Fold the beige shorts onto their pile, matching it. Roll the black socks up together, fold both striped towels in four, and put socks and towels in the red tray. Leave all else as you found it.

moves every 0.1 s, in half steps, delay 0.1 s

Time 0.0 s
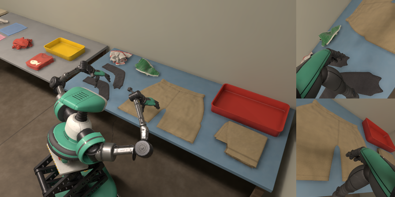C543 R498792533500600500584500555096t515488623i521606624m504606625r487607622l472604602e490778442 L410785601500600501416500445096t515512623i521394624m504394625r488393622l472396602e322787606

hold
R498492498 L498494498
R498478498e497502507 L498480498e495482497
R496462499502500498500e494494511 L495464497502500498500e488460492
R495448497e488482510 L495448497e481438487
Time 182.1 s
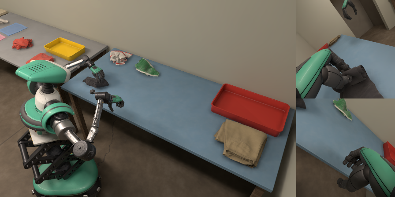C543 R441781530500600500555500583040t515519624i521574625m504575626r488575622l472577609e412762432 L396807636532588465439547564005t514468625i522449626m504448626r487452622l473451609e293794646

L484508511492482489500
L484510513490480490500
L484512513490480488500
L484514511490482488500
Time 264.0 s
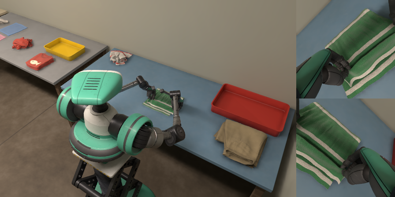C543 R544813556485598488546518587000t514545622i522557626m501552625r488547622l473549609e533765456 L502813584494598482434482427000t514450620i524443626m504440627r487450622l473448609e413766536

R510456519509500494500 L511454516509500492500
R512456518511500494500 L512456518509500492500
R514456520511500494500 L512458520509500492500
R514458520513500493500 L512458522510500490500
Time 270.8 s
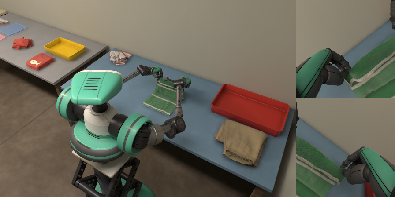C543 R563782584510594533544467583000t515546622i523557626m501551625r488547622l473549609e534755464 L521782612527594520437533430000t514450620i524443626m504440627r487450622l473448609e420756541

R528482541517500491500 L529482543514500487500
R529484543517500493500 L529484543514500487500
R528486541517500491500 L526486542516500487500
R527490538517500491500 L526488538516500487500
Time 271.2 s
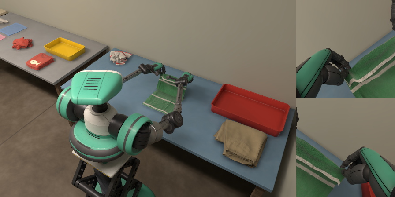C543 R569778593515589543542455579000t515546622i523557626m501551625r488547622l473549609e531751470 L527779621535589528440545433000t514450620i524443626m504440627r487450622l473448609e426752540

R522492530517500491500 L520492533514500487500
R517496523515500493500 L515496524512500490500
R510512512 L507512515
R505526505500500500500 L503526507500500502500
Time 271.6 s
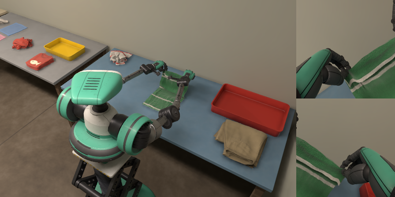C543 R573777599519583552539445574000t515546622i523557626m501551625r488547622l473549609e527746476 L531777627542583536444555438000t514450620i524443626m504440627r487450622l473448609e433746539

R495526493491500504500 L495526495491500508500
R488516482485502507500 L488516482488500510500
R480512467481502510500 L478512468484498513500
R474506460481500510500 L472508459484500513500
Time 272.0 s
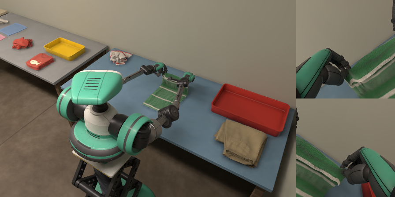C543 R571782597517587546541452577000t515546622i523557626m501551625r488547622l473549609e526745477 L530783625538587531441548435000t514450620i524443626m504440627r487450622l473448609e435744539

R469506453481500510500 L467504453485500515500
R466506449481500510500e530530456 L466506451485500515500
R468508451481500510500 L468506451484500513500e457526508
R471510455481498510500 L471510455484500513500e465518507
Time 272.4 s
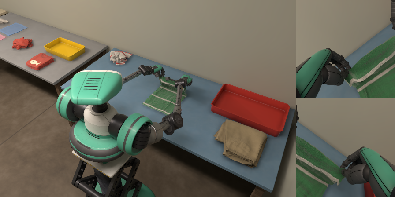C543 R565784588511593534544464582000t515546622i523557626m501551625r488547622l473549609e531753469 L523784616528593522438535430000t514450620i524443626m504440627r487450622l473448609e425753540

R474512460482500512500 L472512460484500513500
R475516464482500512500 L475516464484500513500
R477518466481500510500 L477520466484500513500
R478522468481500510500 L480524467485500515500
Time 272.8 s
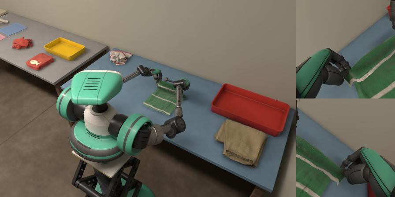C543 R560787580504597523546478586000t515546622i523557626m501552625r488547622l473549609e534755464 L517787607520597512435522427000t514450620i524443626m504440627r487450622l473448609e419757541

R480526467481500510500 L480526469485502515500
R480528469483500509500 L478528470484502513500
R480530469483500509500 L478530470486500513500
R480532471481500510500 L480532471486500513500
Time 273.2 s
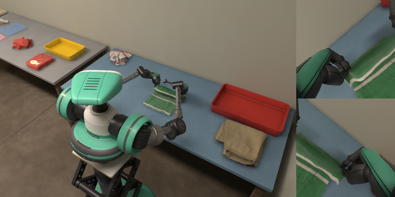C543 R555792573498599512547491588000t515546622i523557626m501552625r488547622l473549609e535757462 L513792601511599501433509426000t514450620i524443626m504440627r487450622l473448609e418758541

R480532471481498510500 L481532473486500513500
R483534473481498510500 L483534473484500513500
R483534473485500509500 L483536473486500513500i496524488
R483532477487500507500 L483532475488500510500
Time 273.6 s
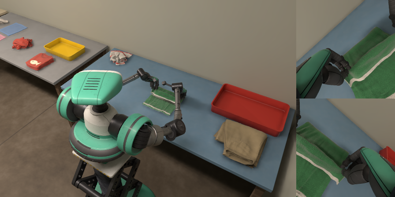C543 R551799567491600499547505588000t515546622i523557626m501552625r488547622l473549609e534758461 L509799595502600492433495426000t514450620i524443626m504440627r487450622l473448609e417760540

R489520484493500503500 L489520484493500507500
L495506495
hold
hold
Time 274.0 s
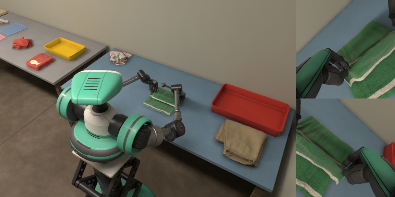C543 R549803564489599495547510588000t515546622i523557626m501552625r488547622l473549609e534760460 L507803592498599488434489426000t513450620i522442626m504440627r487450622l473448609e417761539

hold
R494514489494500503500 L492514489496500503500
R488530480491500504500 L486530480493500505500
R485542476489500506500 L484542479491500508500
R488542482489500506500 L486542482491500508500
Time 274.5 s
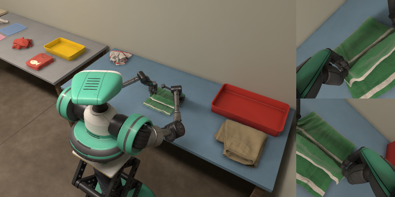C543 R547807562487599491546514588000t515546622i523557626m501552625r488547622l473549609e534761460 L506807589496599485434486426000t513450620i522442626m504440627r487450622l473448609e417762539

R491544487 L491544487493500505500
R494544491 L494542491
R497528494 L495528495
hold
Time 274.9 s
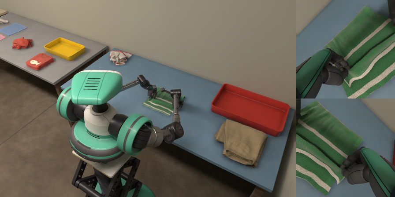C543 R546815559485598487546519587000t515546622i523557626m501552625r488547622l473549609e532763460 L504815587493598481434481427000t513450620i522442626m504440627r487450622l473448609e417764537

Li497525488
hold
L500504500
Rt506533480i496473487m504489494 Lt507473483i496524489
Rt504519490i497484493m503496497r499507501l498507501 L498502500t505486492i497514494m500510495r500493500l499494501
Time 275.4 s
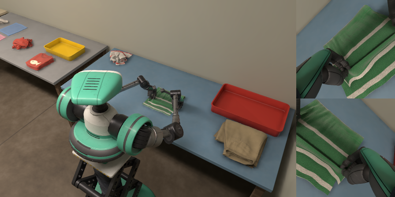C543 R546816559485598487546519587000t515546622i523557626m501552625r488547622l473549609e532763459 L504816587493598481434481427000t513450620i523442626m504440627r487450622l473448609e417764537

R500500498t501493500i498503498m501511499r499517501l498514501 Lt502511502i498497498m500497497r500486500l499487501
R498500498t499476503i498516500m500516500r500519500l500523500 L496502499t502527504i499486499m500489498r500483500l500484500
R497500496t500472503i499514498m501516500r501519500l501516499 L495502497502500500500t502531505i498486499m501488498r501489500l500488499
R495498497t499479502m501513500r501510499 L497498494t501524503i498489501r500490500l501492499
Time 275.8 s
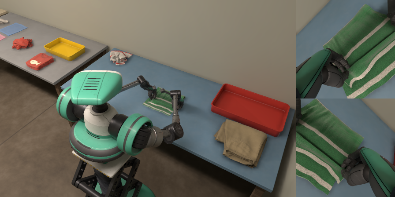C543 R546816559485598487546519587008t516539622i521563626m504561625r487562622l471564610e532764459 L503816587493598481434481427008t514460622i522437625m504436625r487438622l472436610e416765537

R493498495502500500500t500493500i500503499m500506500r500505499l501505499 L497498494t500508501i499496501l501493499
R493498493 L497496493t500501500m500500501
R495498493 L495498493t500498500i500501500r500498500
R495498493m500499500e508498490 L494498491t500498500
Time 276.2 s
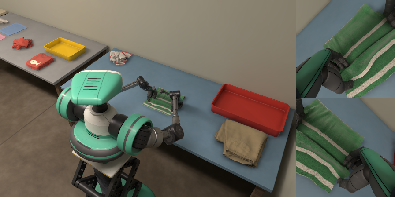C543 R544816558485598488546518587038t515520624i521573625m504573625r487573621l472574609e532765458 L503816586493598482434482427039t515481624i521427626m504427625r487428622l473426609e415766536

R492498491 L492498491
R492498491502500498500 L492498491
R492500489 L492500489502500498500
R491500485 L491500485e478506502
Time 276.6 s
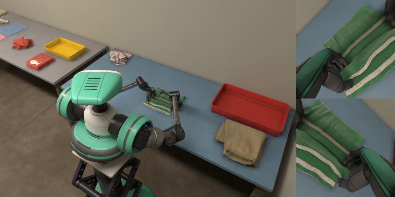C543 R543815556486598488546517587037t515521624i521573625m504572625r487573621l473575609e533765456 L501816584493598482434482427036t515479624i521427626m504428626r487427622l473425609e413767536

R486498480 L486500480
R483498475502500500500 L483498475
R480500471 L480500469500500498500
R480500467502500500500 L479498465502500498500
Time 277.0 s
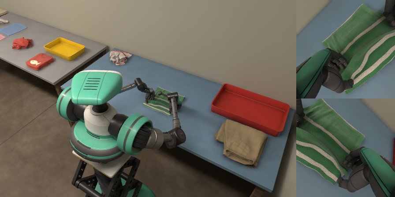C543 R541815553487598489546516587037t515521624i521573625m504572625r487573621l473575609e534767451 L499816581494598483434483427036t515479624i521427626m504428626r487427622l473425609e408768536

R477500466502500500500 L477500464
R475500466 L477500464
R477500466502500500500 L478500468500500498500
R480498469 L480498471502502498500
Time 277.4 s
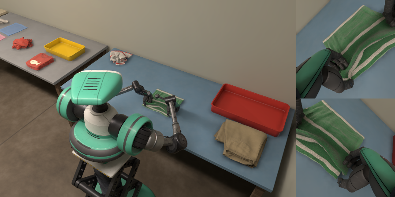C543 R536815546487599491546514587037t515521624i521573625m504572625r487573621l473575609e536770444 L494816574495599484434485426036t515479624i521427626m504428626r487427622l473425609e401772534

R483494475502500500500 L483494475504500497500
R486478480506500497500 L486478478505500495500
R488460480509500494500 L486460480507500495500
R488440482511500494500 L489440484509500492500
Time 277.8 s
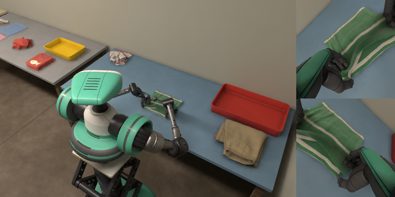C543 R533814541488599493547512588037t515521624i521573625m504572625r487573621l473575609e537771438 L491814569498599487434488426036t515479624i521427626m504428626r487427622l473425609e394773533

R489430484509500496500 L489430484507500493500
R491424485507500497500 L489424484505500493500
R489422486506500497500 L489422486505500495500
R491416485506500497500e520478496 L491416485505500495500
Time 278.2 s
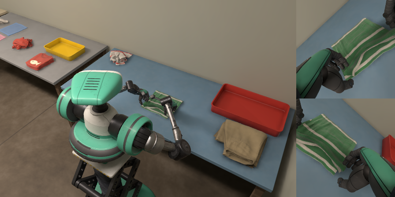C543 R531801538492600500547504588037t515521624i521573625m504572625r487573621l473575609e539770434 L489801566503600492433496426036t515479624i521428626m504428626r487427622l473425609e390772534

R489420486506500497500 L491420487506500497500
R494446491 L494448491
L497480496
hold
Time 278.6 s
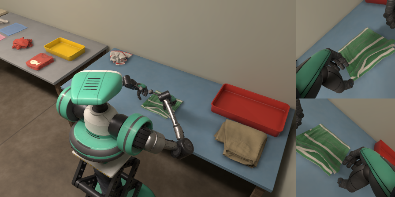C543 R529786535494600504547499588037t515521624i521573625m504572625r487573621l473575609e542766434 L487786563505600496433501425036t515479624i521428626m504428626r487427622l473425609e389770536

hold
R500502502t500499500i500501500m500502500r500502500l500502500 L502502502
R507514513500498500500t500493500i500507500m500508500r500508500l500507500 L508514511500502500500t500506500i500495500m500494500r500495500l500494500
R515526526t500491500i500509500m500510500r500510500 L514528522t500510500i500490500m500490500r500490500l500490500
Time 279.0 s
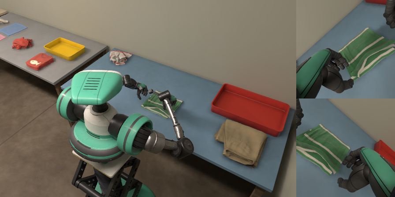C543 R529786535494600503547500588037t515521624i521573625m504573625r487573621l473576609e542766434 L487786563505600496433500425036t515479624i521428626m504428626r487427622l473425609e389770536

R518536531500498500500 L517538527500504500500
R518538531500496500500l500503500 L517538527
R515540526l500503500 L517538523
R512540522 L514538520500502500500
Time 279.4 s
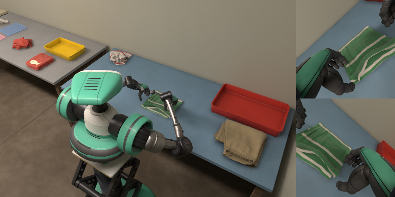C543 R532793541494600503546500589055t515512624i521582625m504582625r487583621l472583609e541767437 L490793568505600495432500427055t515488624i521418626m504418626r487417622l473415609e391770536

R509542517502498500500 L509542515
R507542513 L506542511500502500500e498504498
R505544507 L505544507
R505546505 L503544506
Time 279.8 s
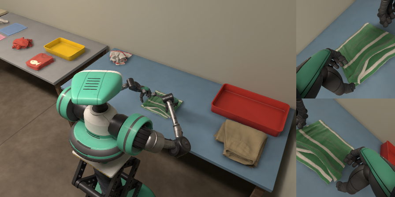C543 R534801545494600503544500590055t515512624i521582625m504582625r487583621l472585609e539769438 L493801571504600495431499428056t515488624i521418626m504418626r487417622l473415609e393771535

R505546505 L503546504
R503548504 L502548502
R501548504 L502548502
R500546502 L500546502
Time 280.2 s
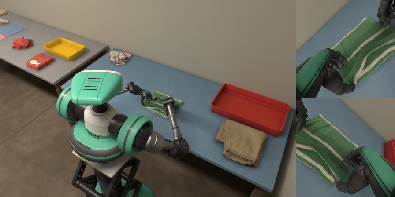C543 R535811546494600503544500590055t515512624i521582625m504582625r487583621l472585609e537771438 L493811572505600495431499428056t515488624i521418626m504418626r487417622l473415609e393773533

R500530500 L500530500
R500514500
R500500500
hold
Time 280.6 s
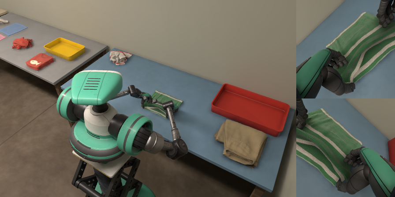C543 R536817546494600503544500590055t515512624i521582625m504582625r487583621l472585609e535773437 L494817573505600495431499428056t515488624i521418626m504418626r487417622l473415609e393775532

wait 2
Rt500504500i500497500m500497500r500497500l500496500 Lt500496500i500502500m500503500r500503500l500504500
Rt500506500i500495500m500495500r500495500l500494500 Lt500494500i500505500m500505500r500505500l500506500
Rr500495500l500494500 Lm500506500r500505500l500506500
Rt500504500i500496500m500495500r500495500l500494500 Lt500496500i500505500m500506500r500505500l500506500
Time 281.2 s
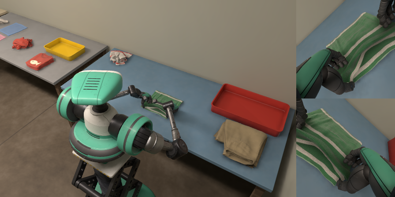C543 R536817546494600504544500590048t515516624i521578625m504579625r487579621l472580609e535773437 L494817573505600495431500428048t515484624i521421626m504422626r487421622l473420609e393775532

Rt500504500i500496500m500495500r500495500l500494500 Lt500496500i500505500m500506500r500505500l500506500
Ri500496500m500495500r500495500l500494500 Lt500496500i500505500m500506500r500506500l500506500
Rt500503500i500496500m500495500r500495500l500494500 Lt500496500i500506500m500506500r500506500l500505500
Rt500503500i500497500m500495500r500495500l500495500 Lt500496500i500506500m500506500r500506500l500505500
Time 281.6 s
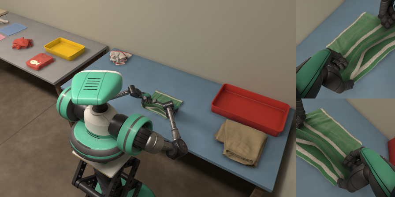C543 R536817546494600504544500590038t515520624i521573625m504573625r487573621l472572609e535773437 L494817573505600495431500428037t515480625i521427626m504429626r487427622l473428609e393775532

Rt500503500i500497500m500495500r500495500l500495500 Lt500496500i500506500m500506500r500506500l500505500
Rt500503500i500497500m500495500r500495500l500495500 Lt500495500i500506500m500506500r500506500l500504500
Rt500504500i500497500m500495500r500495500l500495500 Lt500495500i500506500m500506500r500506500l500505500
Ri500497500m500495500r500495500l500495500 Lt500495500i500506500m500506500r500506500l500504500
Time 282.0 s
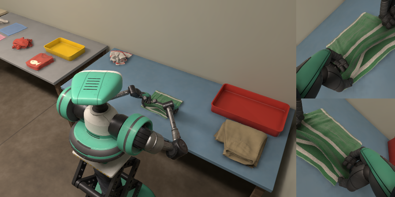C543 R536817546494600504544500590030t515523624i521569625m504567625r487567621l472566609e535773437 L494817573505600495431500428024t515475625i521435626m504437626r487435622l473433609e393775532

Rt500504500i500497500m500495500r500495500l500495500 Lt500495500i500506500m500506500r500506500l500504500
Rt500504500i500497500m500495500r500495500l500495500 Lt499495500i500506500m500506500r500506500l500504500
Rt500504500i500497500m500495500r500495500l500495500 Lt499495500i500507500m500507500r500506500l500504500
Rt499504500i500497500m500495500r500495500l500495500 Lt500494499i500507499m500507499r500506500l500504500
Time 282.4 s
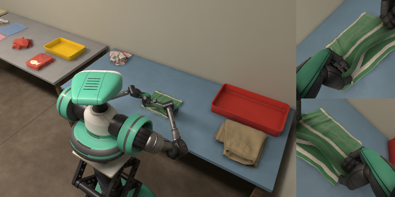C543 R536817546494600504544500590020t516528624i521566625m504560625r487560621l472559609e535773437 L494817573505600495431500428011t515469625i521442626m504444626r487443622l473439609e393775532

Rt499504500i500497500m500495500r500495500l500495500 Lt500494500i500508499m500507499r500506500l500504500
Rt500504500i500497500m500495500r500495500l501495500 Lt500494500i500507499m500507499r500506499l500504500
Rt500504500i500497500m500495500r500495500l501495500 Lt500493499i500507498r500506499l500504500
Rt500505500i500497500m500495499r500495500l500495500 Lt501487496i499508497m500505497l500507500
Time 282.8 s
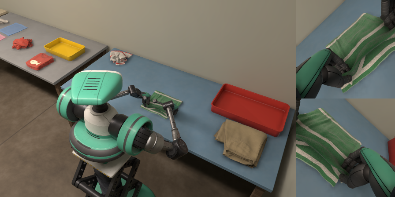C543 R536817546494600504544500590011t515533624i521562625m504555626r487554622l472553609e535773437 L494817573505600495431500428004t515467626i521447626m504449627r487451622l473444609e393775532

Rt500505500i500497500m500494499r500495500l500497500 Lt503469487i498517493m501510494l500507500
Rt500506500i500496501m500494500r500495500 Lt506456477i497525488m502514492
Rt500507499i500496500m500494499 Lt507453473i496526486m502515491
Rt500505500i500494500m500497499 Lm502515492
